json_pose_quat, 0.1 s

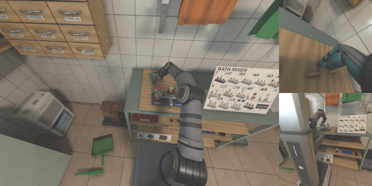R 652 106 797, 0 0 -100, 60 80 0, 0, tips 13 31 105, 18 41 105, 4 44 106. Base. Camera 17 166 1405, 63 6 -77, 9 -100 0
{"arm": {"position": [0.652, 0.106, 0.797], "rotation": [0.000, 0.318, 0.948, 0.002], "gripper": 0.000, "thumb": [0.013, 0.031, 0.105], "index": [0.018, 0.041, 0.105], "middle": [0.004, 0.044, 0.106]}, "base": [0.000, 0.000, 0.000]}

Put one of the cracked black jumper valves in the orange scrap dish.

{"arm": {"position": [0.646, 0.105, 0.824], "rotation": [0.000, 0.301, 0.954, 0.002], "thumb": [0.014, 0.039, 0.103], "index": [0.018, 0.037, 0.104], "middle": [0.004, 0.040, 0.104]}}
